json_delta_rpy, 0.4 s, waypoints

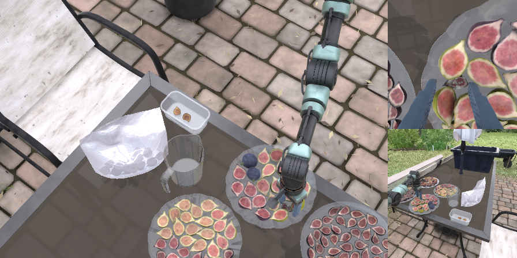R 605 213 39, 3 9 -100, -26 -96 -9, 45. Camera 1123 333 1442, -35 -32 -88, -60 80 -5

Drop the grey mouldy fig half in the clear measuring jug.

{"arm": {"position": {"x": -2.5, "y": -3.8, "z": -11.1}}}
